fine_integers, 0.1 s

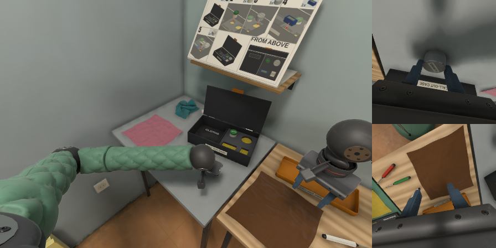R 500 -205 214, 0 0 -100, 58 82 0, 59. L 626 94 32, 49 -9 -87, 18 98 0, 48. Base. Head 20 39. Camera 142 29 676, 73 27 -63, 35 -94 0
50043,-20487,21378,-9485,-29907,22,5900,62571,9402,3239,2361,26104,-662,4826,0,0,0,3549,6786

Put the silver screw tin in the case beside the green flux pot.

50060,-20483,21370,-9484,-29907,26,5900,62549,9399,3585,2359,26090,-670,4038,-3,-2,-2,3557,6759
